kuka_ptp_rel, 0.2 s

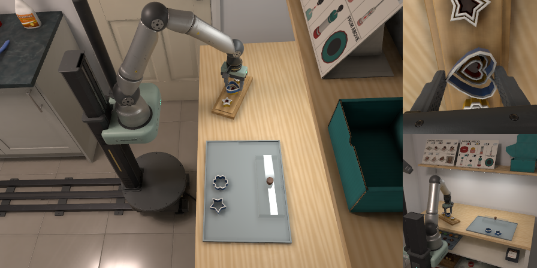R joints -16 24 -2 108 1 47 126, 507 116 954, 0 0 -100, -92 38 0, 61. Torso joints 511. Camera 445 -937 2087, -6 57 -82, 100 1 -7

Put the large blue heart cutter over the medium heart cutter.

PTP_REL {A1 -0.03, A2 0.77, A3 -0.03, A4 0.40, A5 0.07, A6 -1.17, A7 -0.05}
GRIP(50.9)
